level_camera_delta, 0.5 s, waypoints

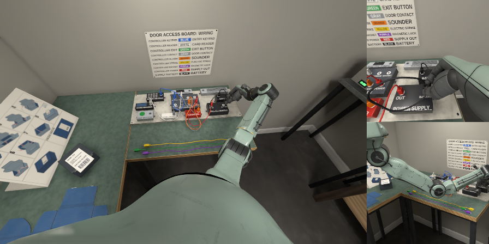R 274 623 642, -57 82 7, 22 6 97, 0, tips 16 43 150, 22 70 151, 8 54 75, -14 51 67. Base. Head 14 53. Camera 1568, 0 80 60, 100 0 0

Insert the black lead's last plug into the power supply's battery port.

R499512501497500499499t504514496i502486496r500500500 B500500500 E499500
